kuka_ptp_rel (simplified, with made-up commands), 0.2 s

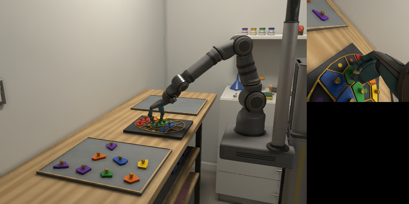R joints -24 9 3 118 -41 22 59, 475 176 52, 2 3 -100, 100 4 2, 18, tips 12 23 105, 20 52 106, 4 56 106. Torso joints 526. Base. Camera 29 1360 512, 35 -90 -28, -93 -36 -2

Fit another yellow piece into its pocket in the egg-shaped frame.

PTP_REL {A1 -0.39, A2 0.11, A3 1.99, A4 -1.51, A5 2.64, A6 0.64, A7 -3.91}
GRIP(33.9)
SET_thumb({thumb_x 0.0, thumb_y -1.9, thumb_z 0.0})
SET_index({index_x -0.1, index_y 2.1, index_z 0.0})
SET_middle({middle_x 1.0, middle_y 0.8, middle_z 0.1})
